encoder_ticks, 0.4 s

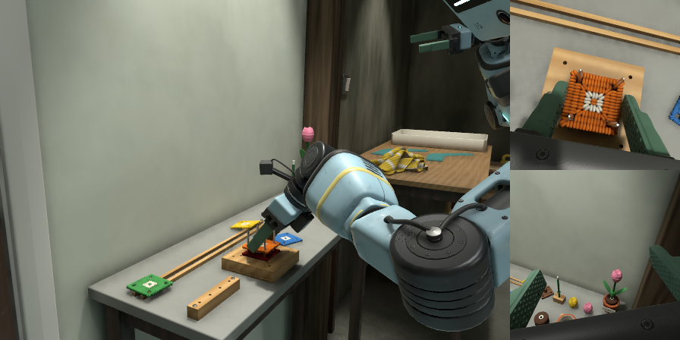R joints 76 76 20 142 -96 79 23, 387 -320 480, 94 29 -17, 33 -89 30, 110. L joints 75 51 -50 116 -142 78 49, 577 271 55, 61 -2 -79, -4 -100 -1, 57. Torso joints 362. Camera 234 955 362, 46 -86 -21, -88 -47 1
2916,2915,2278,3659,954,2943,2312,110,2899,2632,1480,3367,433,2937,2609,57,362

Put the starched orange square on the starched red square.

2916,2916,2276,3659,953,2941,2313,110,2887,2630,1476,3360,420,2922,2610,47,362
